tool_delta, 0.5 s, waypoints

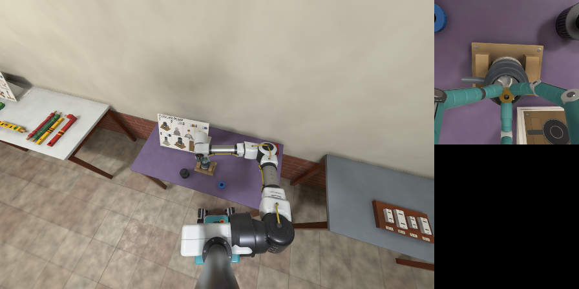R -96 1058 447, 0 100 -1, -72 0 70, 11, tips 0 -12 199, 10 5 199, -11 6 199. Base. Camera 1216, 0 88 48, 100 0 0

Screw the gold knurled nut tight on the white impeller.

R499501500499500651489t500515495i479494492m518487491 B500500500
